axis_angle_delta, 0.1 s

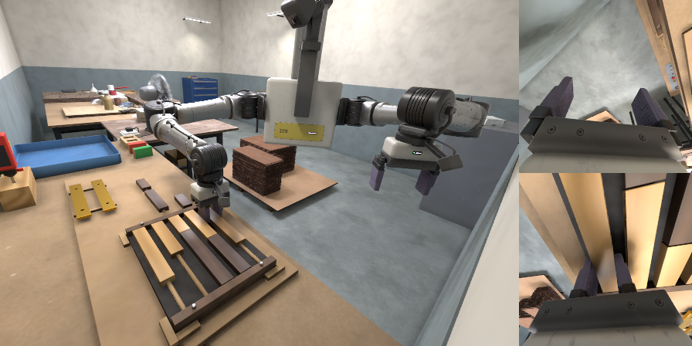R 530 -255 41, 0 0 -100, 73 -68 0, 29. L 577 203 209, 0 0 -100, 0 -100 0, 94. Base. Camera 1082 -73 436, -91 -8 -41, -11 99 5

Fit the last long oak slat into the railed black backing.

right position: 0.0 0.0 -0.1; gripper: 4.4
left position: 0.0 0.0 0.0
base: 0.0 0.0 0.0
